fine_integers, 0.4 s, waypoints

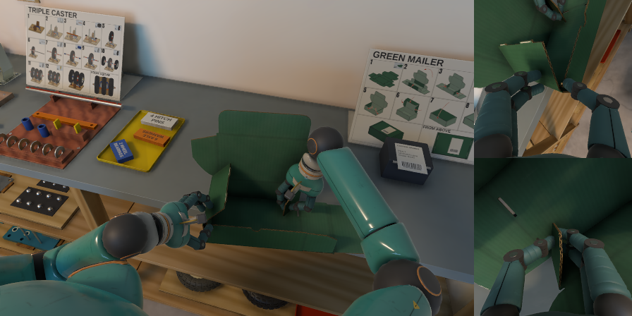R 549 -210 893, 4 18 -98, 35 92 18, 0, tips 0 -3 141, 12 10 147, -12 8 145. L 410 -30 950, 73 -31 -61, -68 -39 -62, 31, tips 0 24 143, 12 -26 144, -12 -21 144. Base. Camera 3 -207 1551, 71 19 -68, 28 -96 2
54860,-20990,89309,5678,30702,2878,0,0,-330,14131,1151,1044,14676,-1152,845,14525,41015,-3002,95042,-21066,15952,-12575,3074,0,2440,14254,1151,-2570,14402,-1152,-2118,14364,0,0,0

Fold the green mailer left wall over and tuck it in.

54581,-20954,87651,5707,30998,2705,0,0,1968,12732,1151,-1581,13313,-1152,-1551,13405,41883,-3456,95076,-20479,15815,-12380,2825,0,2540,14454,1152,-1870,14602,-1151,-1924,14558,22,-1,-2
